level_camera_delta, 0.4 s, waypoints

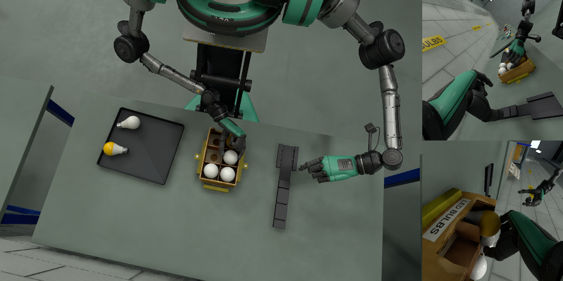R 65 999 249, -16 48 -87, 98 -1 -18, 29, tips 15 17 124, 15 77 125, 6 45 63, -10 43 56, -22 42 51. L 320 908 179, -38 93 -3, 93 38 5, 43, tips 15 -7 124, 15 -86 126, 7 -44 74, -10 -40 66, -21 -39 59. Base. Camera 1941, -1 96 29, 100 1 0

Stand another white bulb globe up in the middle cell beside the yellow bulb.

R500500500500500500504t500498500i500502500m500500500r500500500l501499501 Lt500500500i499500500m500500500r500500500l500500500 B500500500
